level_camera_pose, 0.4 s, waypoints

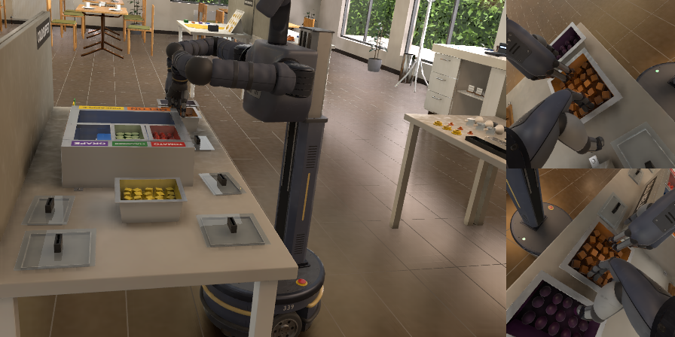R -277 521 2144, -10 93 36, 24 38 -89, 60, tips 15 10 124, 23 84 125, 6 84 125, -10 40 66, -21 39 60. L -231 520 1964, 10 93 -36, 23 -37 -90, 60, tips 15 -10 124, 24 -84 126, 7 -84 125, -10 -40 67, -21 -39 59. Base. Camera 576, 3 34 94, 100 -9 0
R431630786490593536524538411060t500500500i500500500m500500500r500500500l500500500 L442630741510593464523463410060t500500500i500500500m500500500r500500500l500500500 B500500500

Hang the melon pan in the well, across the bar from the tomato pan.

R430630790490593536524538410060l501500500 L443630738509593464524463410060t500501500
